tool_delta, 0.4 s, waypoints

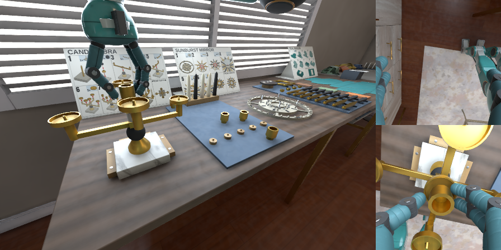R -139 86 305, -1 100 0, 70 1 71, 34, tips 0 -25 145, 12 24 146, -12 28 147. L -452 -119 -257, 0 100 0, 83 0 56, 126, tips 0 75 145, 12 -74 147, -12 -74 147. Base. Head -34 30. Camera 277, 0 50 87, 100 0 0

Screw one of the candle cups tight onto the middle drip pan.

R498501500501499400504t500497501i500504500m500501500 L500500500 B500500500
